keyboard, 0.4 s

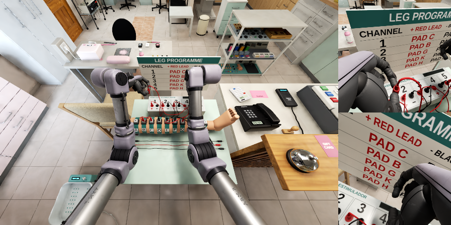R 112 508 451, -21 98 -5, 5 6 100, 9, tips 16 29 108, 22 63 109, 5 43 74, -11 40 66, -27 38 59. L -107 462 393, 58 80 -15, -5 -16 -99, 1, tips 15 -35 108, 22 -56 110, 5 -46 62, -12 -43 56, -28 -40 51. Base. Head 0 60. Camera 1579, 0 87 50, 100 0 0

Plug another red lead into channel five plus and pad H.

L> x1 B -8 -40 0.0
